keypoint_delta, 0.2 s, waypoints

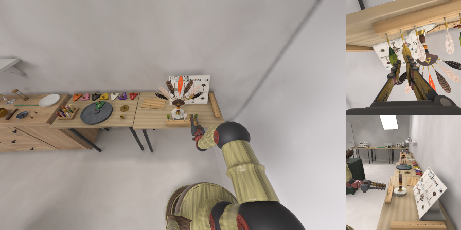R 179 800 595, -8 18 98, -98 -21 -4, 16. Base. Camera 940, 0 79 62, 100 0 0

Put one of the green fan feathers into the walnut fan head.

R522570498513492500511508500 B500500500
